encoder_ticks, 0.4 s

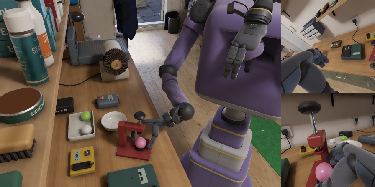R joints 30 19 -47 87 -33 -90 145, 567 -262 45, 78 -7 -62, 1 -99 13, 57, tips 17 3 106, 26 76 106, 7 76 106. L joints 124 10 -96 96 84 -84 87, 462 -23 387, 0 0 -100, -100 0 0, 83, tips 17 11 104, 26 -92 107, 7 -92 107. Torso joints 448. Camera 1053 32 669, -69 -43 -58, -52 85 0
2385,2265,1512,3033,1673,1027,3699,57,17,3,106,26,76,106,7,76,106,3462,2158,959,3135,3007,1092,3032,83,17,11,104,26,-92,107,7,-92,107,448

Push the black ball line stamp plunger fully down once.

2370,2278,1515,3085,1670,998,3683,57,17,4,106,26,78,106,7,78,106,3463,2158,959,3136,3007,1092,3033,83,17,11,104,26,-92,107,7,-92,107,448
